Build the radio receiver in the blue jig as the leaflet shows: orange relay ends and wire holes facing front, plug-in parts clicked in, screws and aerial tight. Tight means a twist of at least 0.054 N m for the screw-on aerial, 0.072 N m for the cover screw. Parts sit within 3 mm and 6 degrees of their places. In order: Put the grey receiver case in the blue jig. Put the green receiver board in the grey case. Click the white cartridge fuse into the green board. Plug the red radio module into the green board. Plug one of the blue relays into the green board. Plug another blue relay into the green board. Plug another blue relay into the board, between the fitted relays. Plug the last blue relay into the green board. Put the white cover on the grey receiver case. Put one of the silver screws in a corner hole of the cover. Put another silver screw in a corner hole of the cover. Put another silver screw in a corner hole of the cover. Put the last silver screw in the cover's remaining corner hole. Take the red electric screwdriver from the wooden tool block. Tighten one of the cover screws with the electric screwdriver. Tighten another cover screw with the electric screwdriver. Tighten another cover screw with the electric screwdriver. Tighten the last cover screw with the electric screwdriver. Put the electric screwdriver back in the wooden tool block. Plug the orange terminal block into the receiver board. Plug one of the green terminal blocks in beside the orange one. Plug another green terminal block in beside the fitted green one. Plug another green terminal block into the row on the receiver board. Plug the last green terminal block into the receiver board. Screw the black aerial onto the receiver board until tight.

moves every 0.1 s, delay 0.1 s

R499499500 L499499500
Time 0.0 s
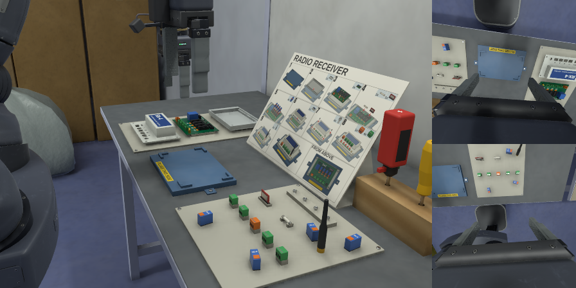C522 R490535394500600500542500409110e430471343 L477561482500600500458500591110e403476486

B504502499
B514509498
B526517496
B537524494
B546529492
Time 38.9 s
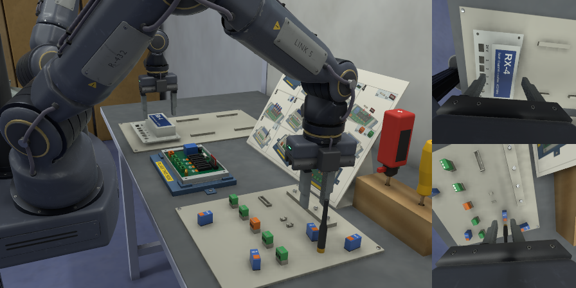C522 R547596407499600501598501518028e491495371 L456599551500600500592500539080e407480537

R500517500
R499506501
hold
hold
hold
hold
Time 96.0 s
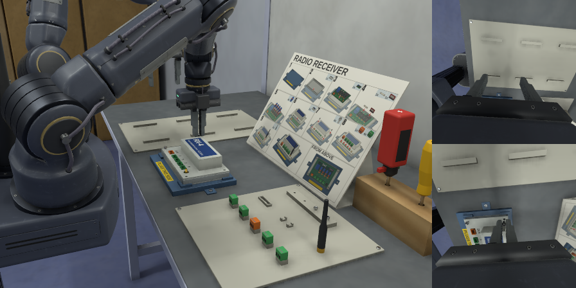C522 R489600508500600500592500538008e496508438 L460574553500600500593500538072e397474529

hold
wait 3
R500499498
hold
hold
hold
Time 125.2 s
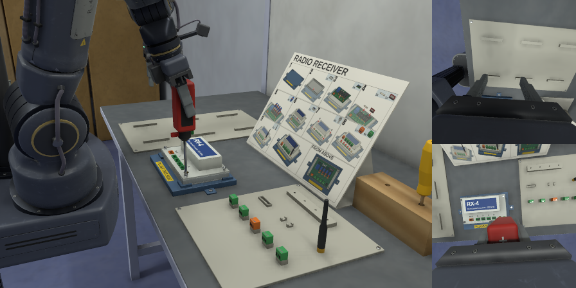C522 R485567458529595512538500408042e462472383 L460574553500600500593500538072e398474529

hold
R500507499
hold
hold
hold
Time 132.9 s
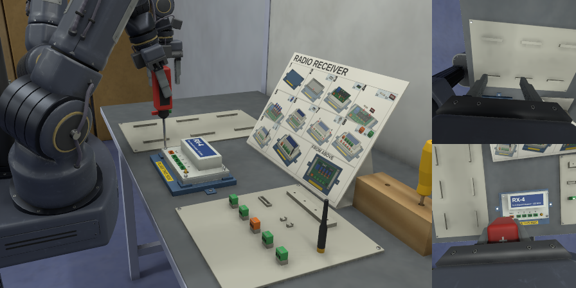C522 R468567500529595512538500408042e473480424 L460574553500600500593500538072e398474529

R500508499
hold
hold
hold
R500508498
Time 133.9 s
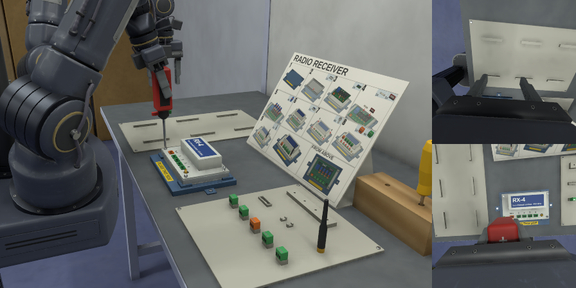C522 R468568500529595512540499408042e473480425 L460574553500600500593500538072e398474529

R500504498
R500500498
R500500498501500500500
R499498498501497500500
R499490499501496500500
R504481501500498500500
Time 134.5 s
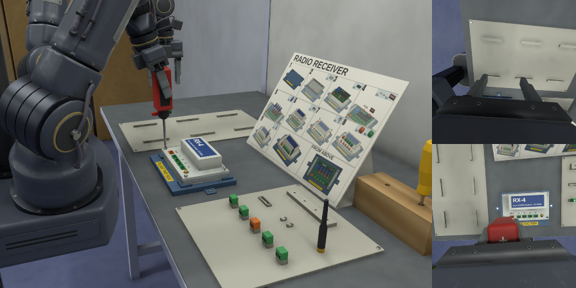C522 R468567499528595513543500410042e473479423 L460574553500600500593500538072e397474529

R527475510500502500500e509504498
R550478519500504500500
R555489520500504500500
R542500515500503500500
R522505508
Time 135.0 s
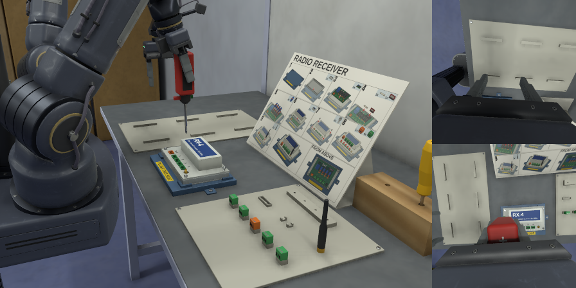C522 R485559506528595512540500408042e478483424 L460574553500600500593500538072e398474529

R506506502
R499504499
hold
hold
hold
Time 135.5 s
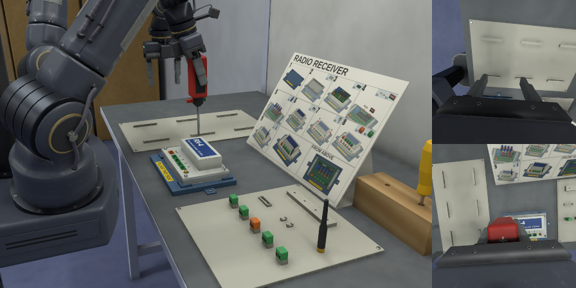C522 R490561509528595512539500408042e480485426 L460574553500600500593500538072e397474529

hold
R499505498
R500512498
R500512498
R499508499
R499505499
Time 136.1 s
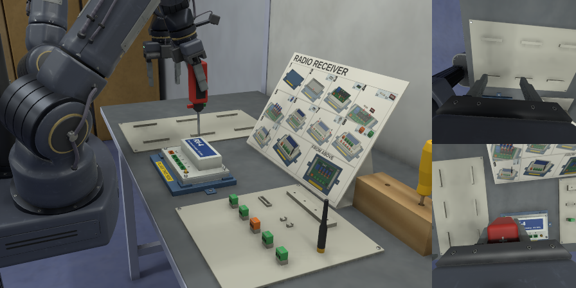C522 R491566509528595512539500408042e480486427 L460574553500600500593500538072e397474529

R499504499
R499506499
R499508499
hold
hold
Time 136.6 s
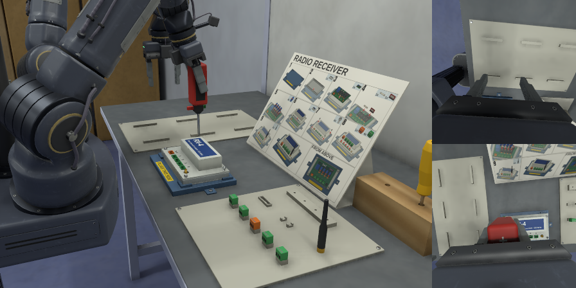C522 R490566509529595511539499408042e480486428 L460574553500600500593500538072e398474529

R500508499
hold
hold
hold
R500508498
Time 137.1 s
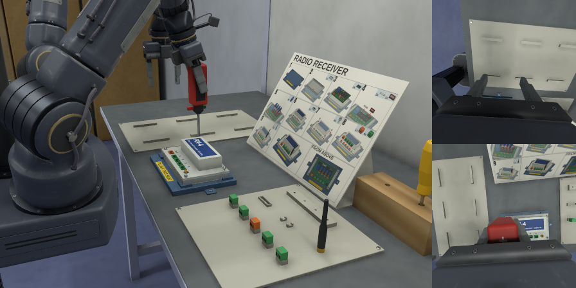C522 R491567509529595511539499408042e480486428 L460574553500600500593500538072e398474529

hold
hold
R499508499
hold
hold
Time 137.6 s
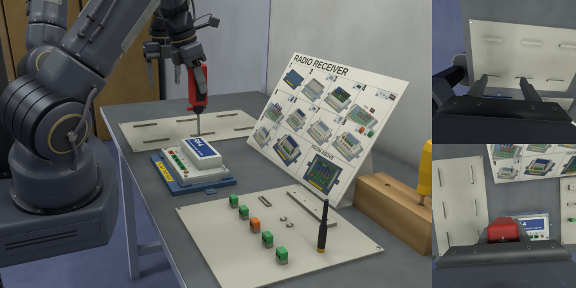C522 R491567509529595512539500408042e480486428 L460574553500600500593500538072e398474529

hold
R500508498
hold
hold
R499508499
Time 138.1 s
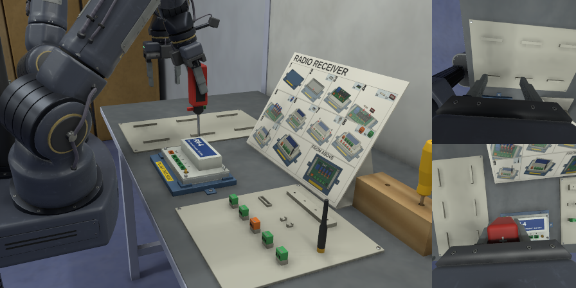C522 R491567509529595512539500408042e480486428 L460574553500600500593500538072e398474529

hold
hold
hold
hold
hold
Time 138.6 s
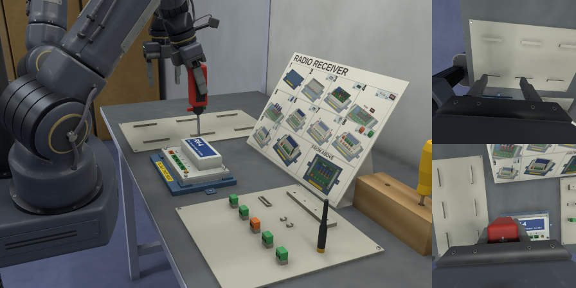C522 R490567509529595511539499408042e480486428 L460574553500600500593500538072e398474529

R500508498
hold
hold
hold
hold
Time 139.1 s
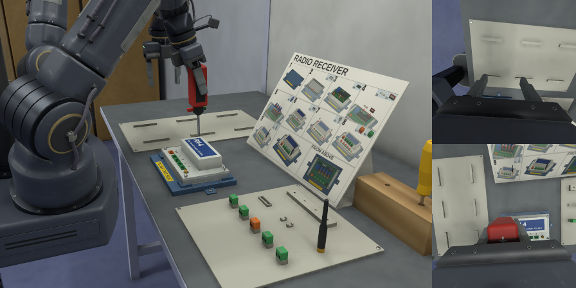C522 R491568509529595512540499408042e481486428 L460574553500600500593500538072e398474529

hold
hold
R499507498501503500500
hold
hold
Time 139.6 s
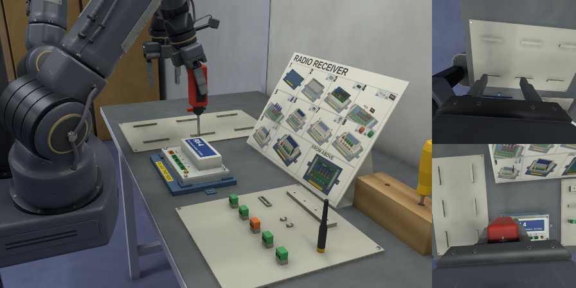C522 R490568509529595512541499409042e481486428 L460574553500600500593500538072e398474529

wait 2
R500504498
R500501498
R500500498501499501500
R500498499501496501500e505502496
R499486499
